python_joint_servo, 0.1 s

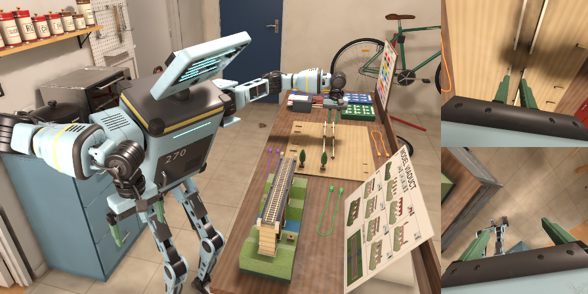R joints 8 122 26 116 119 -81 36, 411 -369 215, 0 0 -100, 0 -100 0, 110. L joints 121 98 -89 70 87 -95 -88, 301 756 105, -1 0 -100, -86 -51 1, 22. Torso joints 408. Base. Camera 1030 -618 788, -66 57 -48, 67 74 -5
right.servo_j([0.139, 2.129, 0.453, 2.023, 2.082, -1.410, 0.628])
right.gripper.move(0.110)
left.servo_j([2.115, 1.712, -1.557, 1.223, 1.526, -1.661, -1.532])
left.gripper.move(0.022)
torso.move(0.408)
base.move(0.000, 0.000, 0.000)

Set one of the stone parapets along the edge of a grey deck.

right.servo_j([0.138, 2.130, 0.453, 2.021, 2.082, -1.411, 0.627])
left.servo_j([2.075, 1.658, -1.560, 0.951, 1.527, -1.610, -1.749])
